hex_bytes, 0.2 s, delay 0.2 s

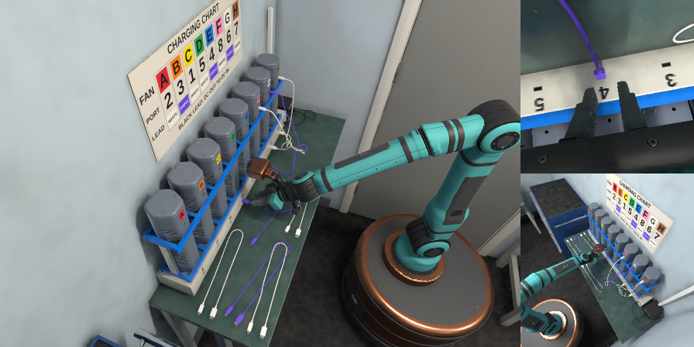R -15 982 730, -75 62 23, -29 1 -96, 26. Camera 1833, 0 75 66, 100 0 0

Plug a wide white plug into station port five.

81185E74572385672EC41
